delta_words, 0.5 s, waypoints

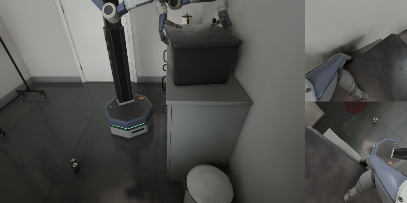R 116 278 1060, 76 64 -14, -65 73 -21, 96, tips 15 -12 123, 20 101 126, 3 101 126, -13 107 121, -28 104 102. L 394 285 1073, -60 69 -41, -80 -53 27, 96, tips 16 12 122, 21 -103 125, 4 -103 126, -12 -101 123, -28 -104 102. Camera 1353, -2 59 81, 100 4 0

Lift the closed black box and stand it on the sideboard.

R left 18 up 7 near 1 ccw 1 tipright 4 close 14t500500500i501489503m501481501r501500500 L right 13 up 3 near 2 cw 1 tipleft 3 close 19t496496500i500513503m500523500r501500500l500500500
